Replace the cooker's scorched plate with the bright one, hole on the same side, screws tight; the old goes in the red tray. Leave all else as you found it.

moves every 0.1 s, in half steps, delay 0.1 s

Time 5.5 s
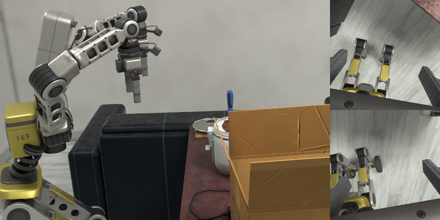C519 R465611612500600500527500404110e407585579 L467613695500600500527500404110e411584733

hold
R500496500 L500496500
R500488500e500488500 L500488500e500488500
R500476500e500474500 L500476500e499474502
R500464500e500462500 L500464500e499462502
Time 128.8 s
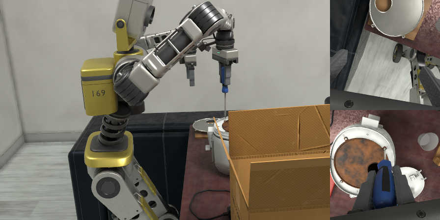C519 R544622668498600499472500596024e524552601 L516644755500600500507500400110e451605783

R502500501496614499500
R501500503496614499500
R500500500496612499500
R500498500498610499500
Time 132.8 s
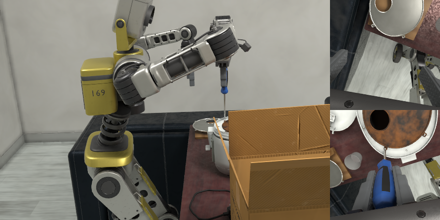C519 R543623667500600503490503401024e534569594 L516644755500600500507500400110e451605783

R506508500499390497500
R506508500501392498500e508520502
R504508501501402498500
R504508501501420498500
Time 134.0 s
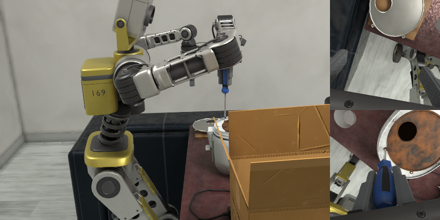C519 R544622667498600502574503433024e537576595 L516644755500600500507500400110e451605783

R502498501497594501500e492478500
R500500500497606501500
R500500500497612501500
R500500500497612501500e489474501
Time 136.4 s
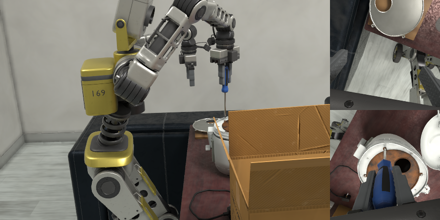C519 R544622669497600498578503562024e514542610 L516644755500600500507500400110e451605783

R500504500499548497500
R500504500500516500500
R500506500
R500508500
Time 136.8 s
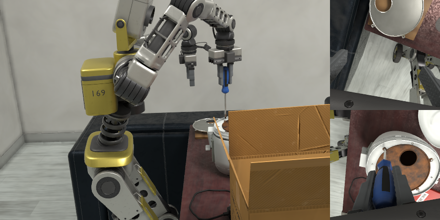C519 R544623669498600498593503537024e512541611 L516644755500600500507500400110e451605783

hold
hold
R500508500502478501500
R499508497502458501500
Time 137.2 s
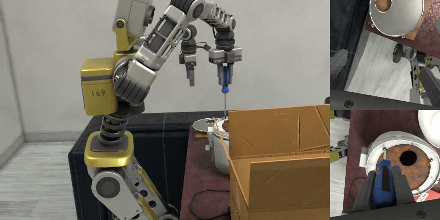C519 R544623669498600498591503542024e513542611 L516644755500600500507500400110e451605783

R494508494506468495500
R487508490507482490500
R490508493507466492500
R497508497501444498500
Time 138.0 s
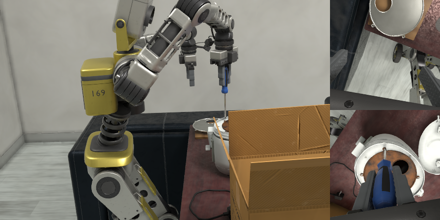C519 R544623669498600499564502576024e516544607 L516644755500600500507500400110e451605783

R494508492506478495500
R490508484511486493500
R493508487508466494500
R499510496503446499500
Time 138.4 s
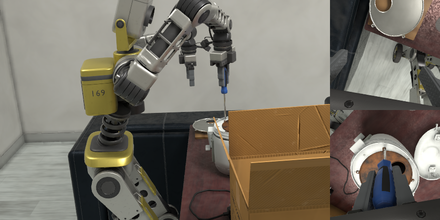C519 R543623667502600504552496586024e516544603 L515644755500600500507500400110e451605783

R505508506492458504500
R506508514486480506500
R503508511489480503500
R499508502496472499500
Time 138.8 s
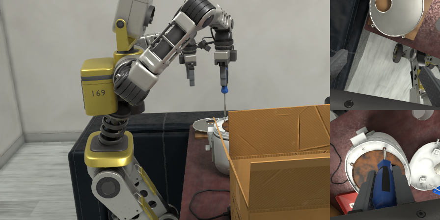C519 R544623669499600498529502596024e519547604 L516644755500600500507500400110e451605783

R497508489507478498500
R497508482513486498500
R500510487511468499500
R501510496502446501500
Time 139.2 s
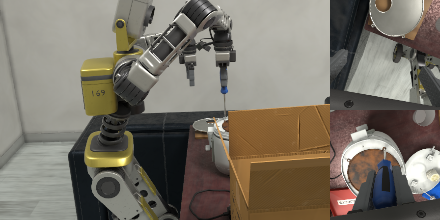C519 R543623667501600504513496599024e520547600 L516644755500600500507500400110e451605783

R502508507492458500500
R500508515485480500500
R499508510488480498500
R499508502496472499500
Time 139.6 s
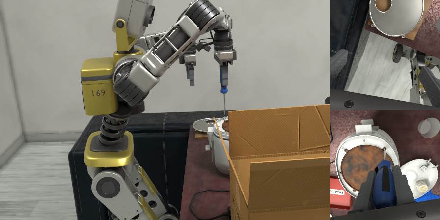C519 R543623669501600498486503599024e522550603 L515644755500600500507500400110e451605783

R501508490506480500500
R503508482514486502500
R504508487510470503500
R504510495502446501500
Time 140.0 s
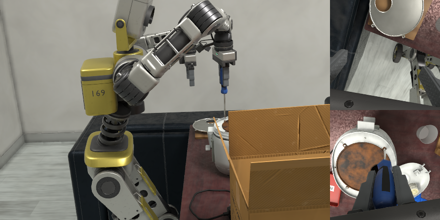C519 R543623667500600504473496596024e523551598 L516644755500600500507500400110e451605783

R498508506491430495500
R495508511488422492500e506508527
R496508507492410493500
R498508499497398497500
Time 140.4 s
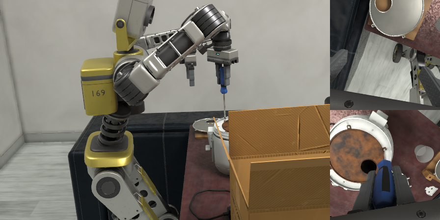C519 R542623668502600499429502570024e525554599 L515644755500600500507500400110e451605783

R502508494500390500500
R504508495500390500500
R503508497501390498500e517528484
R503508497501390498500e515526486
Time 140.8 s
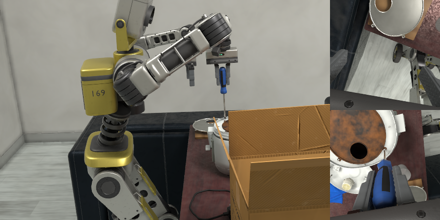C519 R542623668502600501400502499024e529559597 L516644755500600500507500400110e451605783

R503508497501388498500e516530488
R505508497501388498500e516532490
R504508499500390500500e515530492
R504508499500390500500
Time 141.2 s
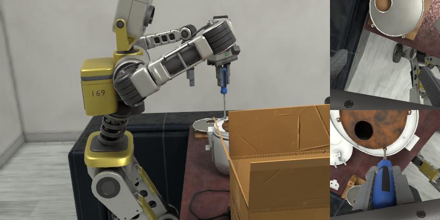C519 R543623667502600502432503427024e532565594 L515644755500600500507500400110e451605783

R504508499501390498500
R504508501500390500500
R504508501500390500500
R504508501500392500500e508524500
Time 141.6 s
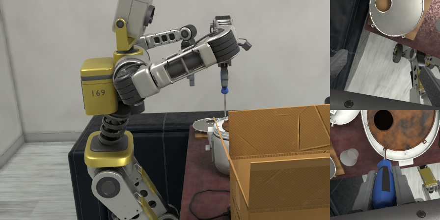C519 R543623667500600503505503400024e535571594 L516644755500600500507500400110e451605783

R503508503500402500500e506518502
R501508503500420500500
R501508503500452500500
hold
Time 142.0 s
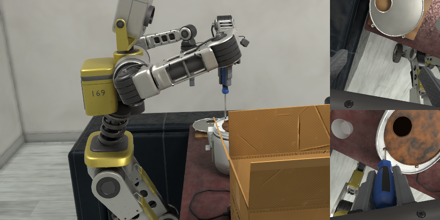C519 R544623667499600502563502423024e536574595 L516644755500600500507500400110e451605783

R500508500
hold
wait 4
R500500500
R500492500
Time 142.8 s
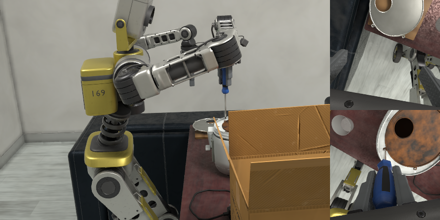C519 R544623667499600502566502425024e537575595 L516644755500600500507500400110e451605783

R500490500500510500500
R500492500500524500500
R504498499499550502500
R509500499499576502500
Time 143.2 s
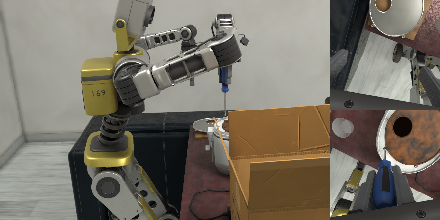C519 R544621667499600502559503419024e536574595 L516644755500600500507500400110e451605783

R515500498497594501500
R521500498497602501500e492478504
R529500501497606501500e492478506
R534500498497606501500e493482508
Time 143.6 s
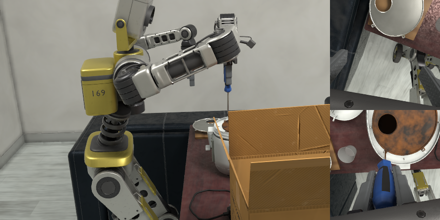C519 R547621667499600502498502400024e535571595 L516644755500600500507500400110e451605783

R538500499497606501500e493486510
R540498498498606499500
R542498499498606499500
R545500497498606499500
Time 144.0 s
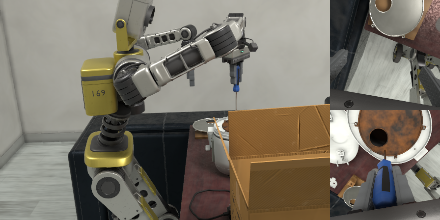C519 R555621667499600501427500431024e534568598 L516644755500600500507500400110e451605783

R547502498496606499500
R547500498497606497500
R544498499497606497500e494490527
R542498499499606497500e494490527
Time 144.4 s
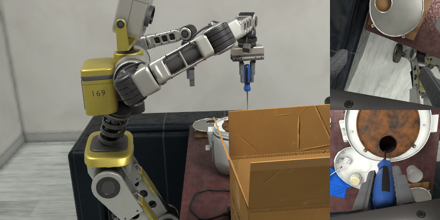C519 R565621666499600499400499504024e533566602 L516644755500600500507500400110e451605783

R538500499499606497500
R534500498499606497500
R530500499499606497500
R523500499499606497500
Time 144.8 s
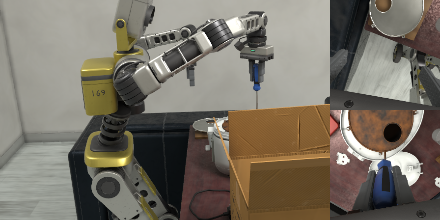C519 R573621666500600498433501574024e532565608 L516644755500600500507500400110e451605783

R517500499499606497500
R511500499499604496500
R506506500499596496500
R500512500499580497500e495492511
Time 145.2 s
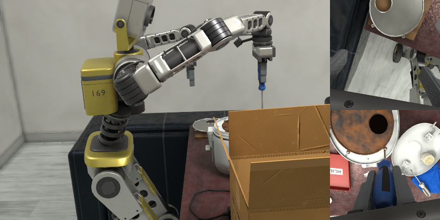C519 R578621666500600498514502599024e531565612 L516644755500600500507500400110e451605783

R499510502500548500500e495494509
R500504500500518500500
hold
hold
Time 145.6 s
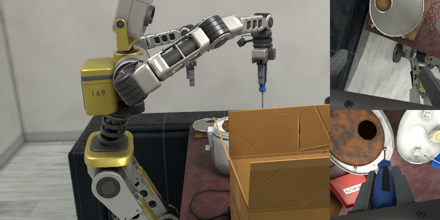C519 R578623666500600497543502590024e530564613 L516644755500600500507500400110e451605783

R500502500
R499506502497498501500
R501508503
R502506501
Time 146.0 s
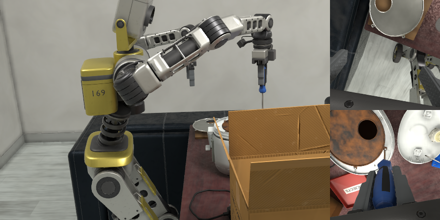C519 R578624666500600496542504591024e531564613 L516644755500600500507500400110e451605783

R500506500
R498508499
R500510500
hold
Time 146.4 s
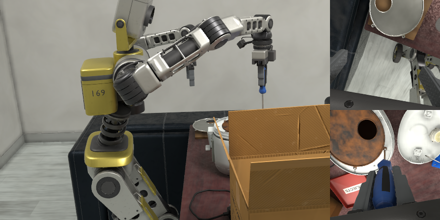C519 R578624666500600496542503591024e531565614 L515644755500600500507500400110e451605783

hold
R500510500500500500500
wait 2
R500510500500484500500
R501510498502470501500
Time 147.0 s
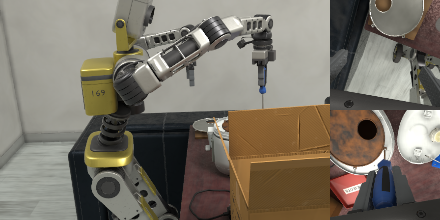C519 R578624666500600496541503591024e531565613 L515644755500600500507500400110e451605783

R501510490508476500500
R498510485513486500500
R499510489511472499500
R499510497503452499500
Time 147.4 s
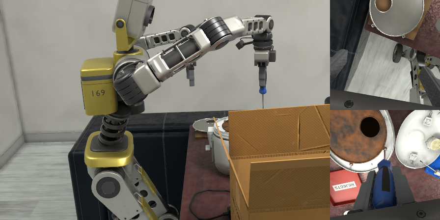C519 R578624664501600502528498596024e531564608 L515644755500600500507500400110e451605783

R500510508492436500500
R500510515485426500500
R499510510490410499500
R497510501497398501500
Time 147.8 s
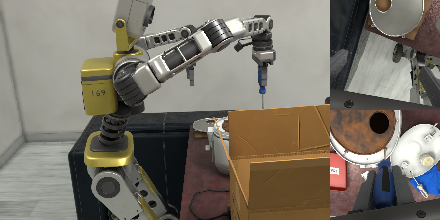C519 R577624665501600498485502599024e532566610 L515644755500600500507500400110e451605783

R499510496501392503500
R499510497501390503500
R499510497499390502500e506508487
R499510497499390502500
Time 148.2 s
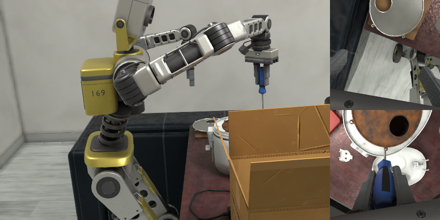C519 R577624665503600499414503552024e534569607 L516644755500600500507500400110e451605783

R499508496499390502500
R499508496500392500500
R499508496498392499500
R501508496497390501500
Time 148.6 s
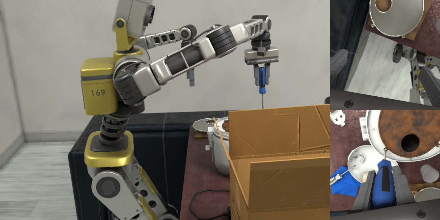C519 R577624665503600501401503485024e535570604 L516644755500600500507500400110e451605783

R503508497497390501500
R503508497497390501500
R503508497498392499500
R503508497498392499500
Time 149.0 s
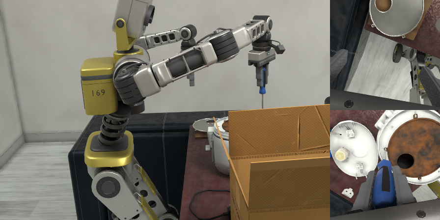C519 R577624664501600503443503418024e536574603 L516644755500600500507500400110e451605783

R505508497498390499500e503510505
R505508497498392499500e502508507
R504508499498404499500
R504508499498422499500
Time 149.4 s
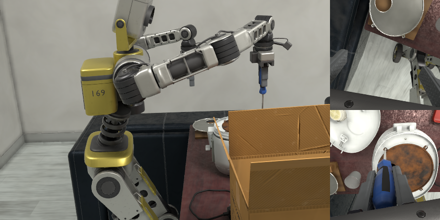C519 R578624664499600503518503402024e537576604 L515644755500600500507500400110e451605783

R504508499498454499500
R503508499
hold
hold
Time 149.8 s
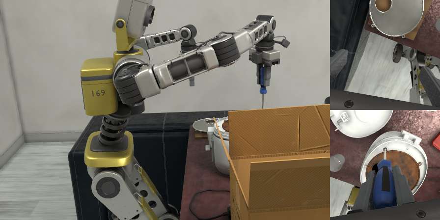C519 R578624664498600502552503415024e537577605 L515644755500600500507500400110e451605783

R503502499498510499500
R503498499498526499500
R503496499498552499500
R500496500500576500500
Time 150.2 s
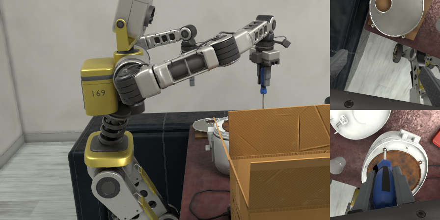C519 R578624664498600502545502410024e537577605 L516644755500600500507500400110e451605783

R499498502499596502500
R499500502497608501500
R499500502497614501500
R499500502497614501500e494484506
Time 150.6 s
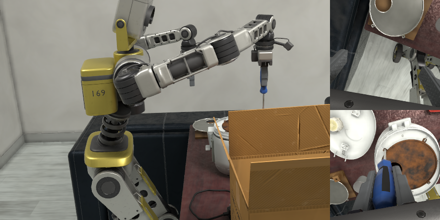C519 R578624664499600501479501402024e537576606 L516644755500600500507500400110e451605783

R499500502497614501500
R499498504496614499500
R499500504496614499500
R499500502496614499500
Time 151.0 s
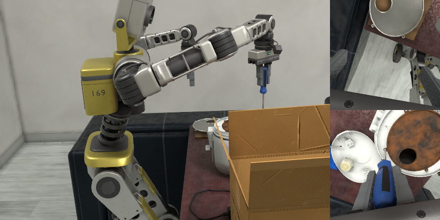C519 R578624665499600500413499451024e535573607 L516644755500600500507500400110e451605783

R499500502496614499500
R499498504499614497500
R499498504497614497500e489482509
R497500501497614497500
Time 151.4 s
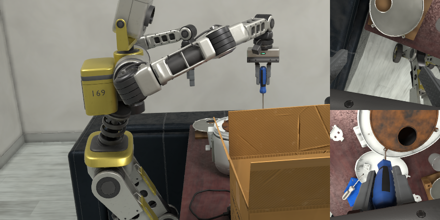C519 R578624665499600498406500533024e534571609 L516644755500600500507500400110e451605783

R499500502497614497500
R499500502499614496500
R499500502499614496500
R499500502499612496500
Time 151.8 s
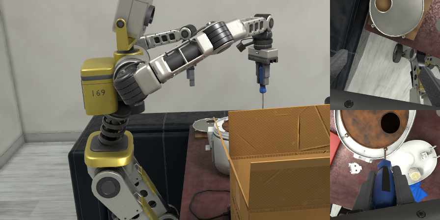C519 R578624666500600497473503596024e532567612 L516644755500600500507500400110e451605783

R499500502499600497500
R500502500499582497500
R500504500501548498500
R500504500501518498500
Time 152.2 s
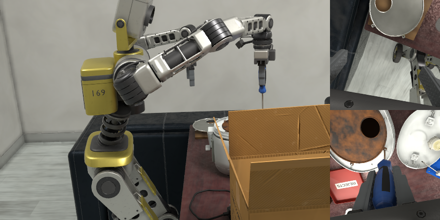C519 R578624666500600496539504592024e531566613 L516644755500600500507500400110e451605783

R500506500
R500510500e499498504
hold
hold
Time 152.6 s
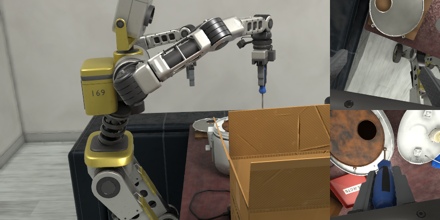C519 R578624666500600497542503591024e531565613 L515644755500600500507500400110e451605783

hold
R501512498499482502500
R501512498501466503500
R501512490508474500500
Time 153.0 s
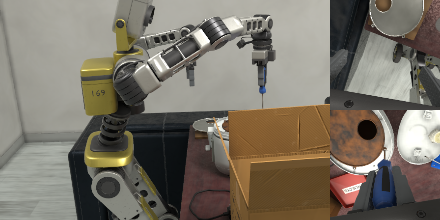C519 R578624666500600497538503592024e531565613 L515644755500600500507500400110e451605783

R499512483513486500500
R500512487511474499500
R499512497502452501500
R500512508492436500500
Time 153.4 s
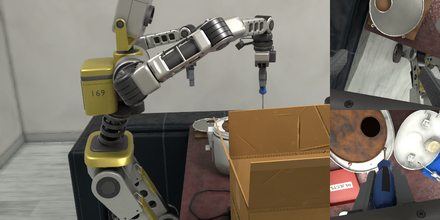C519 R578624664501600504521496598024e532565606 L515644755500600500507500400110e451605783

R500512515485424500500
R499512510490410499500
R497512501498396499500
R499512496502390501500
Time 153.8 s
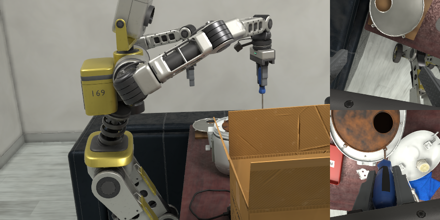C519 R577624666501600497459503591024e533568609 L515644755500600500507500400110e451605783

R499510496499388502500e507510485
R501510498497388501500e505510489
R499510497498388499500e506512487
R499510496500388500500e507514483
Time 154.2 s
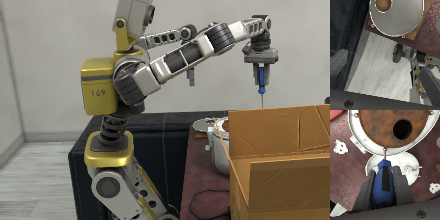C519 R577624665502600499410503543024e534569607 L516644755500600500507500400110e451605783

R502510494499388502500
R503510497499390502500
R503510497498390499500
R503510497500388500500
